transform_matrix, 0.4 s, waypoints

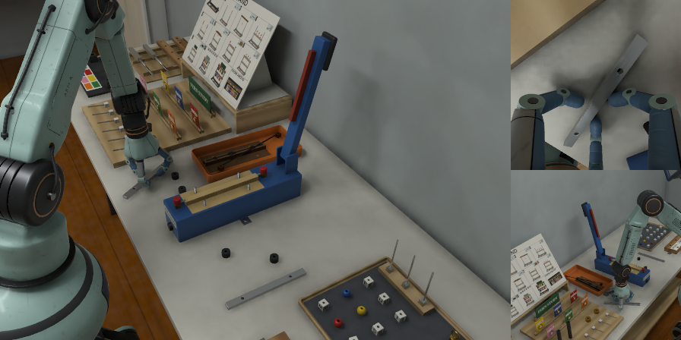R 276 288 0, 5 -9 -99, 49 -87 10, 39, tips 0 -27 131, 24 14 132, -24 14 132. Base. Camera 13 -769 863, 39 68 -62, 87 -49 0
matrix: 0.872 0.487 0.054 0.276 0.490 -0.867 -0.088 0.288 0.004 0.103 -0.995 0.000; gripper: 0.039; thumb: 0.000 -0.027 0.131; index: 0.024 0.014 0.132; middle: -0.024 0.014 0.132
base: 0.000 0.000 0.000

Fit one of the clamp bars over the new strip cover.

matrix: 0.872 0.486 0.054 0.277 0.489 -0.867 -0.092 0.287 0.002 0.107 -0.994 0.002; thumb: 0.000 -0.028 0.133
